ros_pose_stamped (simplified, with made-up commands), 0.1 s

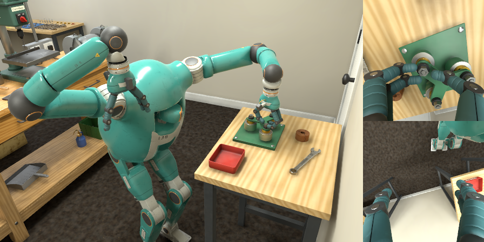R 280 -299 1161, 0 0 -100, 0 100 0, 126, tips 0 -75 146, 12 74 147, -12 74 147. L 471 259 934, -2 1 -100, -99 14 2, 19, tips 0 22 129, 12 -19 131, -12 -10 128. Base. Camera 957 -748 1591, -61 62 -50, 73 68 -5
right_pose: {position: {x: 0.2803, y: -0.2992, z: 1.1612}, orientation: {x: 0.000, y: 1.000, z: 0.001, w: 0.001}}
right_gripper: {position: 0.1261}
right_thumb: {thumb_x: 0.0000, thumb_y: -0.0749, thumb_z: 0.1456}
right_index: {index_x: 0.0115, index_y: 0.0736, index_z: 0.1467}
right_middle: {middle_x: -0.0115, middle_y: 0.0736, middle_z: 0.1467}
left_pose: {position: {x: 0.4706, y: 0.2589, z: 0.9338}, orientation: {x: 0.656, y: -0.755, z: -0.009, w: 0.003}}
left_gripper: {position: 0.0193}
left_thumb: {thumb_x: 0.0000, thumb_y: 0.0218, thumb_z: 0.1291}
left_index: {index_x: 0.0115, index_y: -0.0193, index_z: 0.1313}
left_middle: {middle_x: -0.0115, middle_y: -0.0099, middle_z: 0.1278}
base: {forward: 0.0000, left: 0.0000, turn_left: 0.000}

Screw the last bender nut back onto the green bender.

right_pose: {position: {x: 0.2804, y: -0.2995, z: 1.1610}, orientation: {x: 0.000, y: 1.000, z: 0.001, w: 0.001}}
left_pose: {position: {x: 0.4712, y: 0.2568, z: 0.9338}, orientation: {x: 0.657, y: -0.754, z: -0.007, w: 0.003}}
left_gripper: {position: 0.0291}
left_thumb: {thumb_x: 0.0000, thumb_y: 0.0220, thumb_z: 0.1297}
left_index: {index_x: 0.0115, index_y: -0.0202, index_z: 0.1313}
left_middle: {middle_x: -0.0115, middle_y: -0.0275, middle_z: 0.1304}
